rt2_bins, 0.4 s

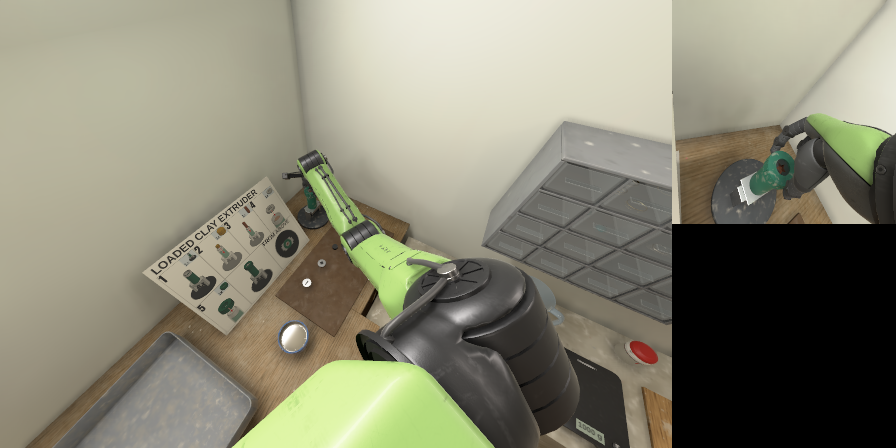R 671 -365 158, 0 0 -100, 85 -52 0, 16, tips -5 24 124, 35 66 125, 6 45 69, -10 42 62. Base. Head -38 52. Camera 109 -47 754, 49 -38 -78, -62 -79 0

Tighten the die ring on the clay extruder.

0 128 128 128 128 128 128 245 137 130 127 124 124 126 128 128 128 128 128 128 128 128 128 128 128
